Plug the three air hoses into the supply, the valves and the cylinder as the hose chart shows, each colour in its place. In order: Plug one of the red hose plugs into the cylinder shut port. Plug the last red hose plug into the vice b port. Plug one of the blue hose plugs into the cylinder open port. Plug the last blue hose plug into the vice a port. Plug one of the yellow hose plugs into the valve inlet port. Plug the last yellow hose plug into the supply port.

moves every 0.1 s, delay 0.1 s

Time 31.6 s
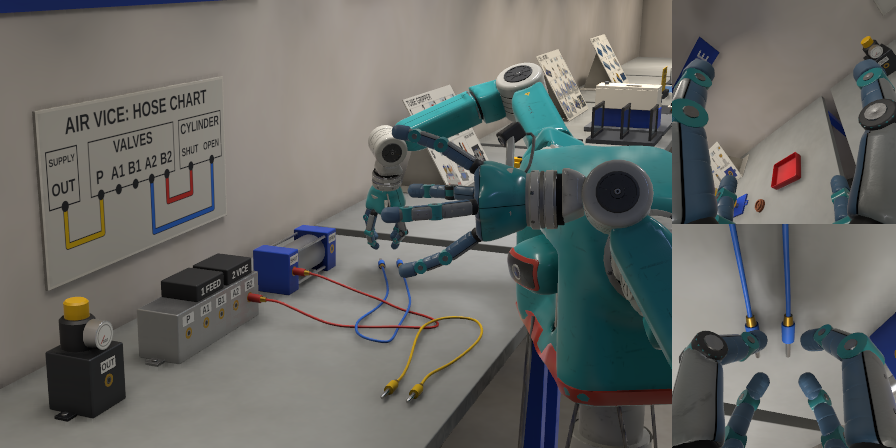C514 R525644773500597523427484567041t500473623i527500623m500527623r473500623e592564763 L518561513403508524524504597126t500573623i573500623m500427623r427500623e602616474

R498528500
R500521500
R500513500
R500506500
hold
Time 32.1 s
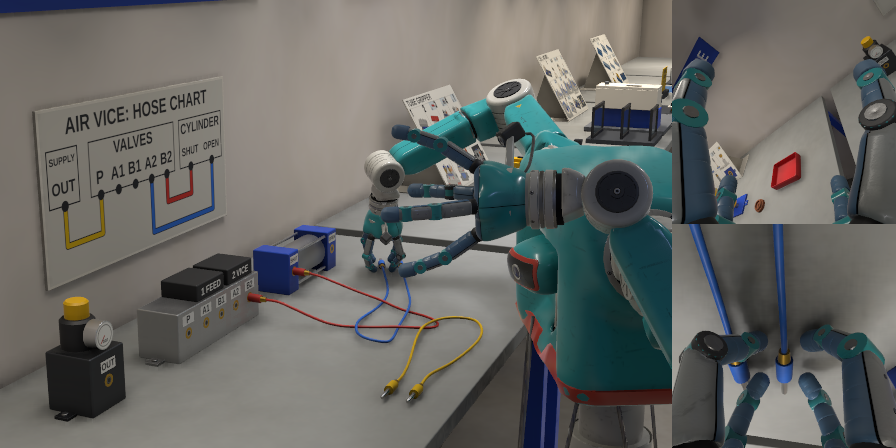C514 R524652773500597524427483567040t500474623i526500623m500527623r473500623e590570765 L518561513403508524524504597126t500573623i573500623m500427623r427500623e602616474

hold
R501501501t500503501i497500501m500496500r503500500
R501500501r504500500
Rt500504500i496500500m500495500r504500500
R500501501t500505500i495500500m500495500r504500500
R500502501t500505500i495500500m500495500r504500500
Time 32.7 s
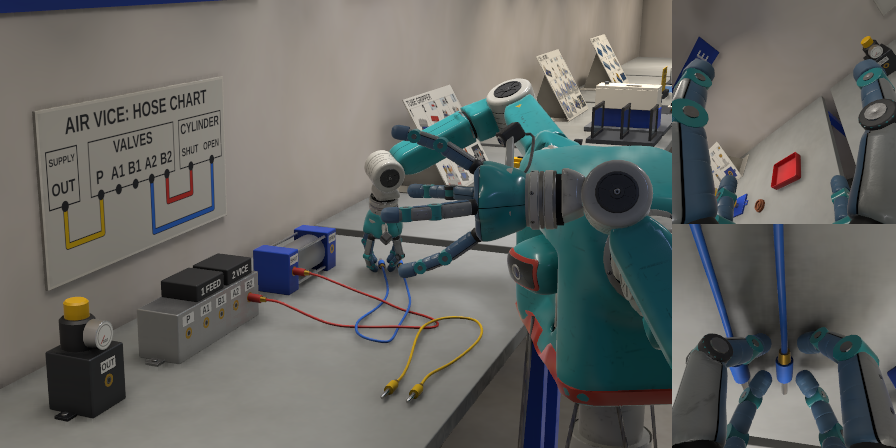C514 R524652773500597523427484567028t500480623i521500623m500521623r478500623e590570765 L518561513403508524524504597126t500573623i573500623m500427623r427500623e602616474

Rt500504500i496500500m500495500r504500500
R501502501t500504500i496500500m500495500r504500500
Rt500504500i496500500m500495500r504500500
Ri496500500m500495500r504500500
Rt500503501i496500501m500497500r505500500
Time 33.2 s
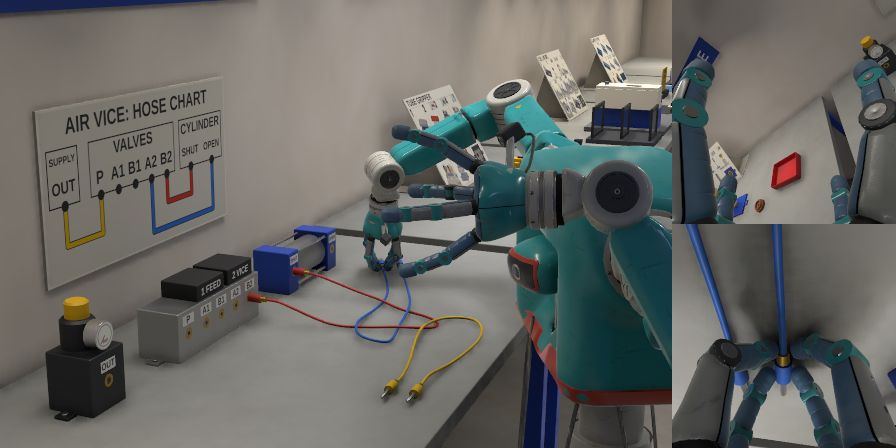C514 R524653773500597524427484567017t500486623i515500623m500516624r483500623e590570765 L518561513403508524524504597126t500573623i573500623m500427623r427500623e602616474

Rt500498501i496500501m500500499r499500500
Ri498500500m500500499
R501500501t500506497i492500495m500488495r510500495
R501494499t500512494i484500490m500480490r520500490
R501486498t500517490i479500485m500475485r525500485
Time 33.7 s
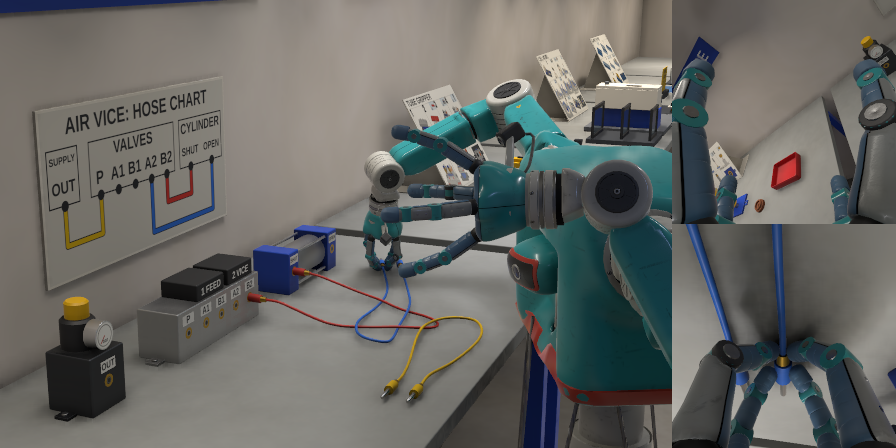C514 R524652773500597524427484567014t500487622i512500622m500515623r483500623e590569765 L518561513403508524524504597126t500573623i573500623m500427623r427500623e602616474

R500475495t500511494i486500492m500482490r518500491
R500468492
R501468491t500510495
R501473491
R500484494
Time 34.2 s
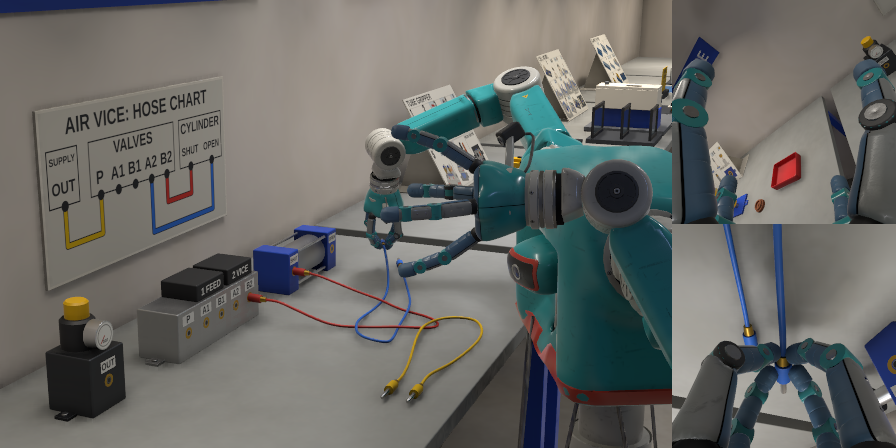C514 R525638769500597524427484567014t500487622i511500622m500515623r484500623e593562763 L518561513403508524524504597126t500573623i573500623m500427623r427500623e602616474

hold
hold
hold
hold
R502499498500494499500
R503500495501487498500
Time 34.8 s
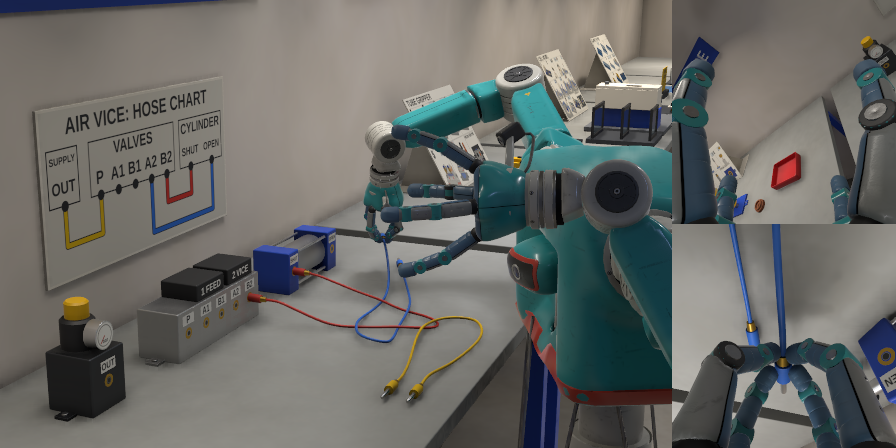C514 R525637769500597524425484564014t500487622i511500622m500515623r484500623e593561762 L518561513403508524524504597126t500573623i573500623m500427623r427500623e602616474

R505500493502481496500
R505500493503476495500
R504501493503474495500
R504501492503474496500
R503501493504474497500
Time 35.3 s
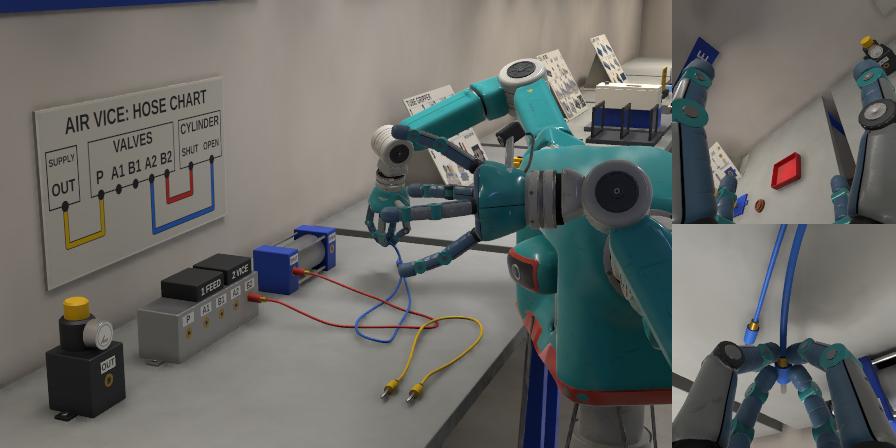C514 R527638764495596528403489520014t500487622i511500622m500515623r484500623e595558761 L518561513403508524524504597126t500573623i573500623m500427623r427500623e602616474

R501502494504474497500
R499504495504475497500
R497505497505475497500
R495505499505474498500
R492505501505476499500
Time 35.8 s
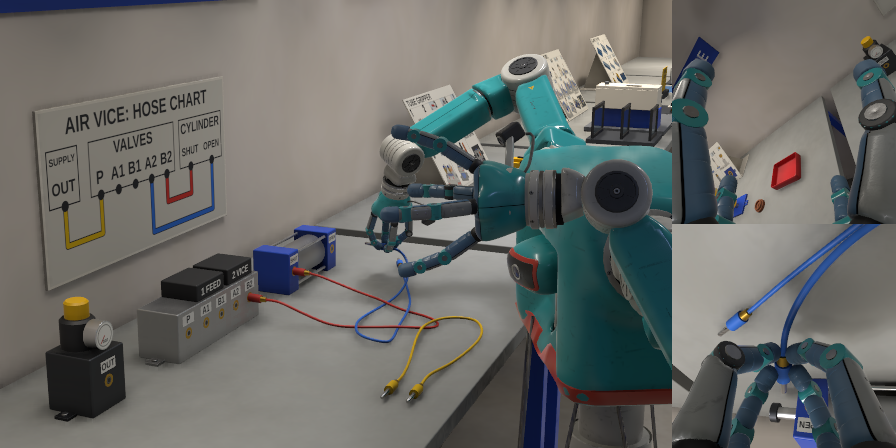C514 R525641763484593532404494472014t500487622i511500622m500515623r484500623e596557761 L518561513403508524524504597126t500573623i573500623m500427623r427500623e602616474

R488507504503485499500
R485509506501494499500
R489506505
hold
R500498499500500501500
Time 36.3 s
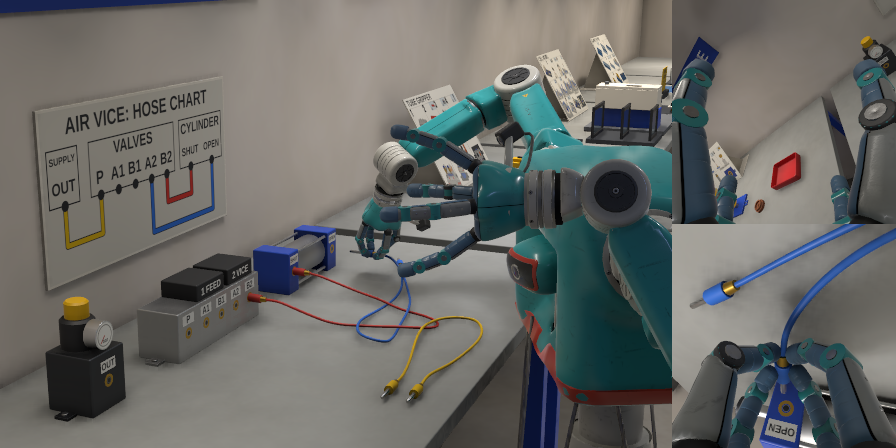C514 R520644765482593532407495462014t500487622i511500622m500515623r484500623e593562763 L518561513403508524524504597126t500573623i573500623m500427623r427500623e602616474

hold
hold
R493499503
R485499506500500499500
R482499508
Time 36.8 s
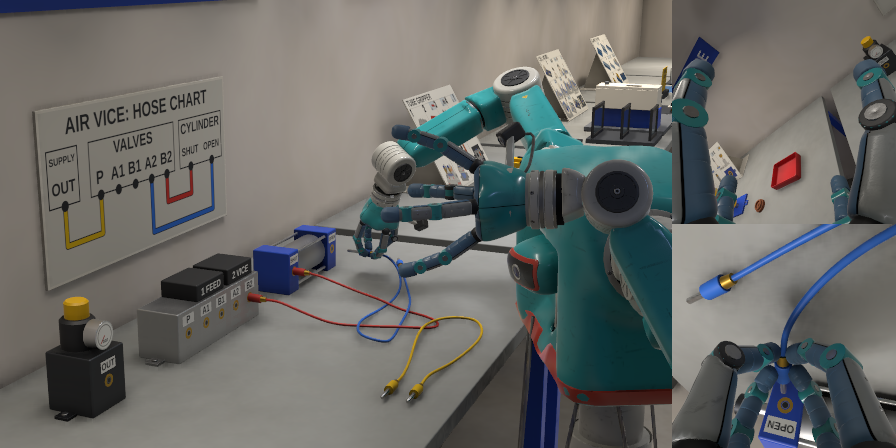C514 R517644766482593532407495462014t500487622i511500622m500515623r484500623e591566764 L518561513403508524524504597126t500573623i573500623m500427623r427500623e602616474

R483499508
R487499506
R490499504
R492499504
R493498504
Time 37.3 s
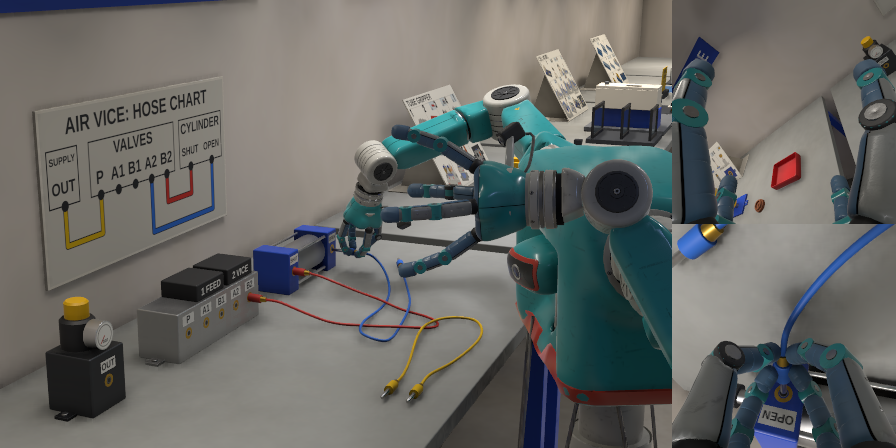C514 R509644769482593532408495462014t500487622i511500622m500515623r484500623e587573765 L518561513403508524524504597126t500573623i573500623m500427623r427500623e602616474

R496499502
hold
Rt500511494i485500491m500480489r519500490
Rt500510494i486500492m500482490r518500490
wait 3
R500500501
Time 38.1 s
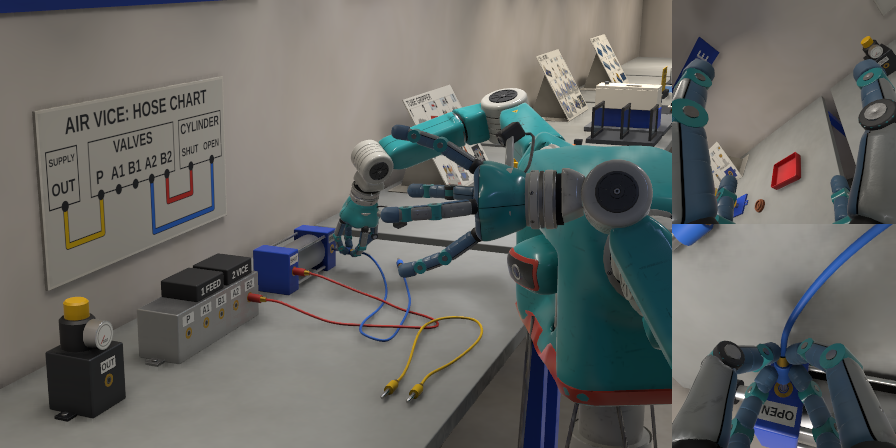C514 R508644770482593532408495462014t500487622i511500622m500515623r484500623e586574765 L518561513403508524524504597126t500573623i573500623m500427623r427500623e602616474

hold
Rt500511494i485500491m500480489r519500490
Rt500513493i483500489m500478487r521500488
Rt500514492i481500488m500476485r523500486
R499499502t500521486i472500479m500467476r532500477
R495499504t500523484i470500476m500465473r535500474
R491500505i470500476m500465472r535500473
R488500506
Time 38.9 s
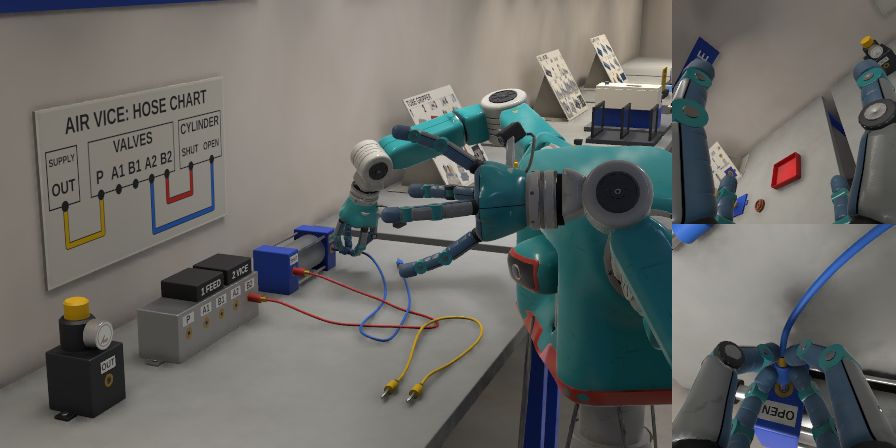C514 R508644770483593532408496462013t500488622i509500621m500514623r484500623e585575766 L519561513403508524524504597126t500573623i573500623m500427623r427500623e602616474

R486500507
R485499508
R483500509501499502500
R482500510502499504500
R487500507502499504500
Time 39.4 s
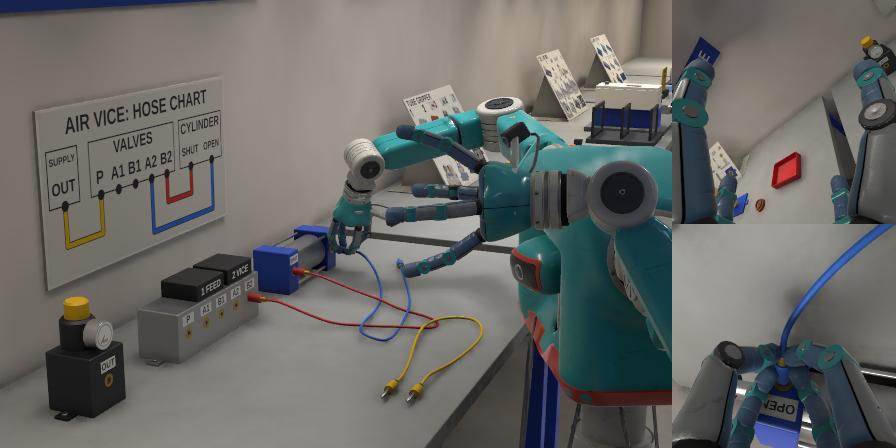C514 R504643772483593532408496462013t500488622i509500621m500514623r484500623e582578766 L519561513403508524524504597126t500573623i573500623m500427623r427500623e602616474

R487501508502499505500
R486501508502499505500
R485501508502499505500
R487501507
R491500505
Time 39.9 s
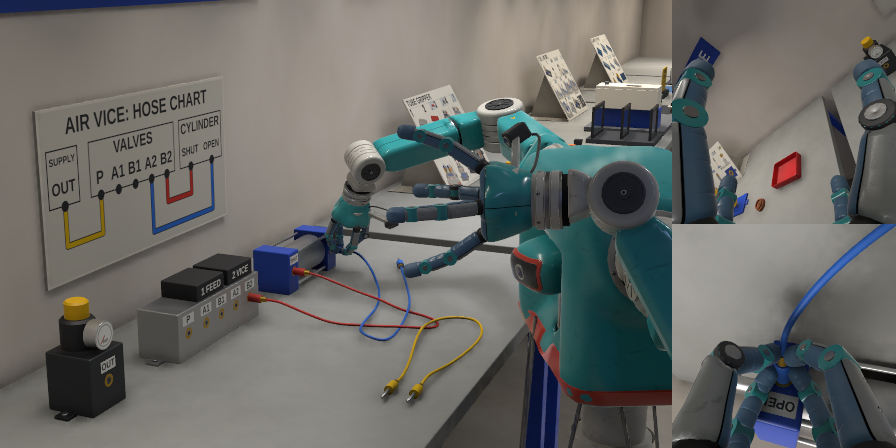C514 R504644772479592533408494461013t500488622i509500620m500514623r484500623e583578766 L519561513403507524524504597126t500573623i573500623m500427623r427500623e602616474

R495500503
R499500502
R501500501
R501500501
hold
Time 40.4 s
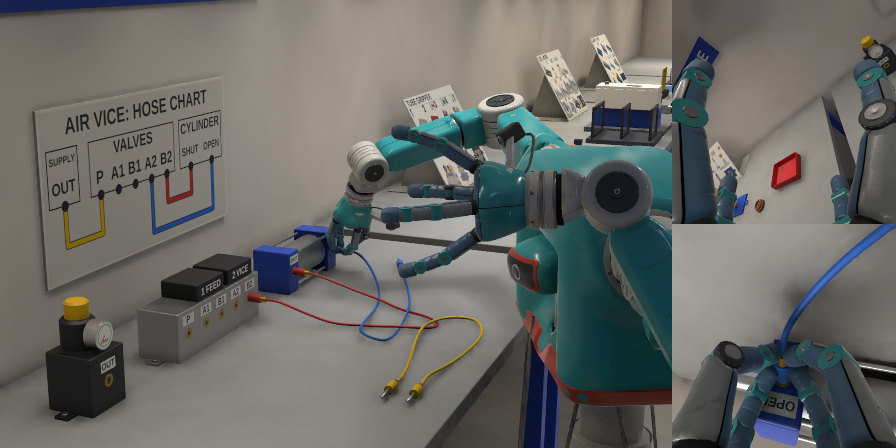C514 R504644772477591534409492460013t500488622i509500620m500514623r484500623e585576766 L518561513403508524524504597126t500573623i573500623m500427623r427500623e602616474

hold
hold
R499500501i472500477
R498500502t500516490i480500485m500472480r528500481
R499499502t500500498i499500497m500492494r509500494
R500496500t500488501i515500502m500509499r492500499
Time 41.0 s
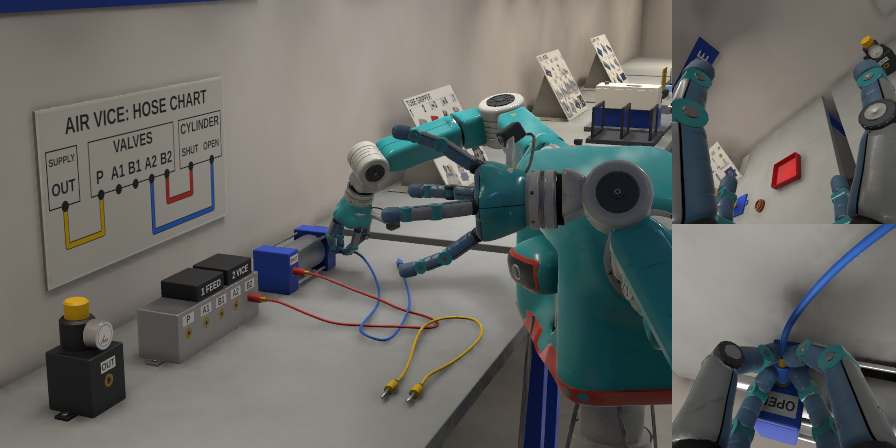C514 R504644772477591534409492460013t500488622i509500620m500514623r484500623e585576766 L518561513403508524524504597126t500573623i573500623m500427623r427500623e602616474

R504487497t500485502i518500503m500513500r489500500
R510478493500501501500t500486502i519500504m500514501r488500501
R518477493498508501500t500494501i509500502m500508501r493500501
R524483495496516501500t500499500i503500500m500502500r498500500
R524490498494520502500i499500500
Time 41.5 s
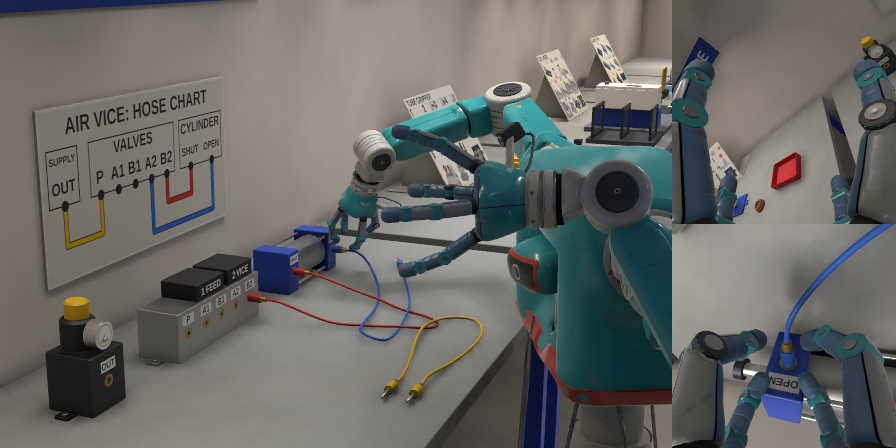C514 R510636770479592534406490468042t500472623i528500623m500527623r473500623e590566764 L518561513403508524524504597126t500573623i573500623m500427623r427500623e602616474

R522495500494523503500t500501500
R520498501494524503500
R518500502494524503500
R517501503494523503500
R518502502495523503500
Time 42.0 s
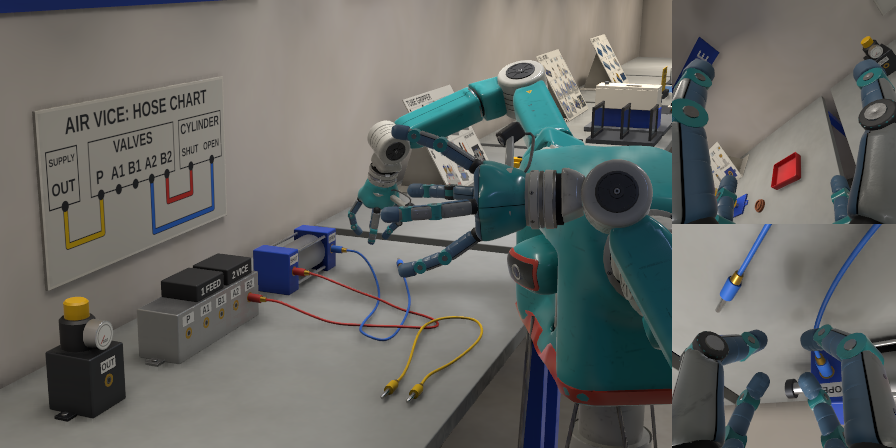C514 R522635770489595530403483517040t500473623i527500623m500527623r473500623e595558761 L518561513403508524524504597126t500573623i573500623m500427623r427500623e602616474

R518502502496524503500
R518502503495524503500
R519502503495524502500
R520502503496523502500
R518502502497518501500
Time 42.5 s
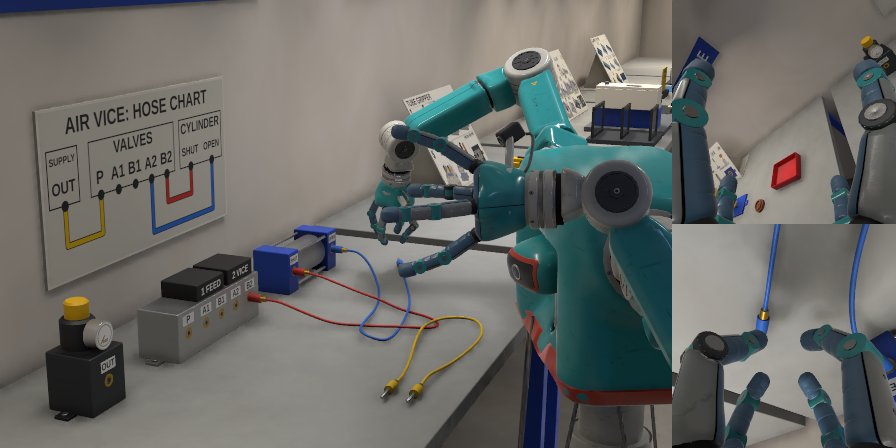C514 R531636771497597526419482555040t500473623i527500623m500527623r473500623e598552758 L518561513403508524524504597126t500573623i573500623m500427623r427500623e602616474

R514501502497512500500
R507500501498506500500
R503500501500502500500
hold
hold
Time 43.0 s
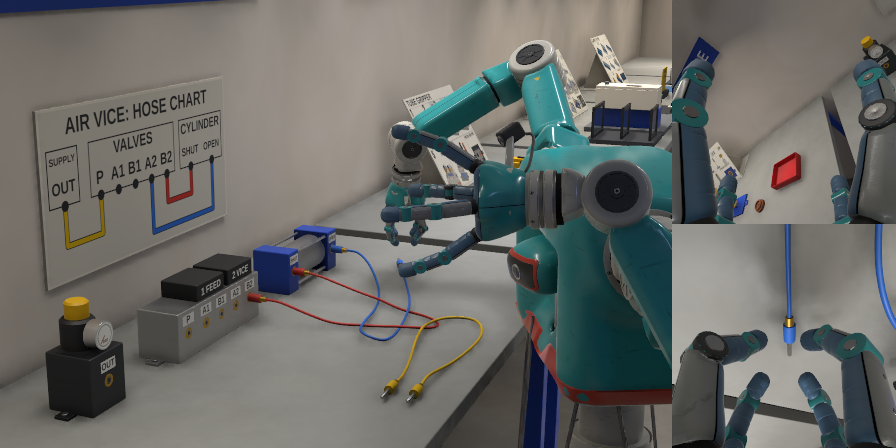C514 R536637772500597523429484568040t500473623i527500623m500527623r473500623e599550757 L518561513403508524524504597126t500573623i573500623m500427623r427500623e602616474

R497510503500499500500
R495522506500498500500
R496529505500498500500
R498529503500498501500
R500521501
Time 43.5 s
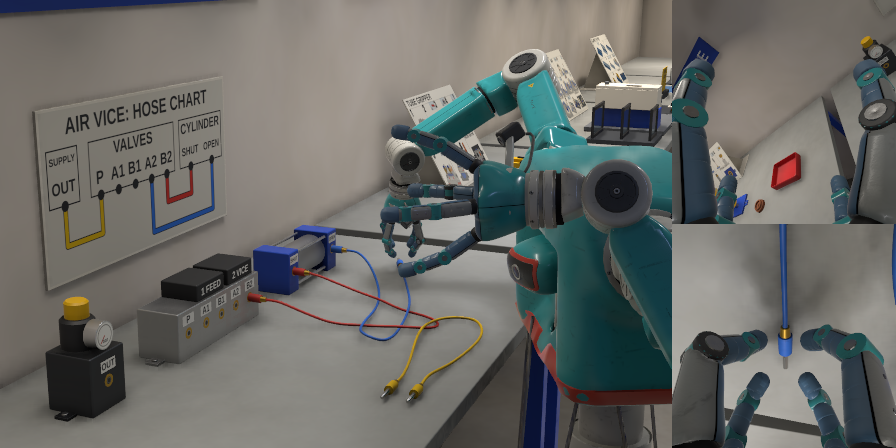C514 R534649774499597523427483566040t500473623i527500623m500527623r473500623e595558761 L518561513403508524524504597126t500573623i573500623m500427623r427500623e602616474

R501514500
R500506500
hold
R500502500
hold
Rt500504500i496500500m500496500r503500500
